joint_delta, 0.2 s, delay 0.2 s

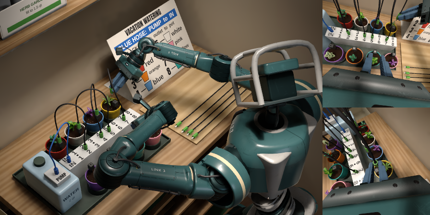R joints 86 0 -68 27 -74 67 -57, 678 45 174, 19 70 -68, 97 -25 1, 14. L joints 116 49 -104 134 -116 76 86, 451 147 209, 67 -5 -74, -6 -100 1, 22. Torso joints 372. Base. Camera -446 1020 1488, 48 -54 -69, -74 -67 1

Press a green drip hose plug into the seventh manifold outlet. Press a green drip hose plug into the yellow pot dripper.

R469543489592488473537486 L500501500500500500500500 B500500500
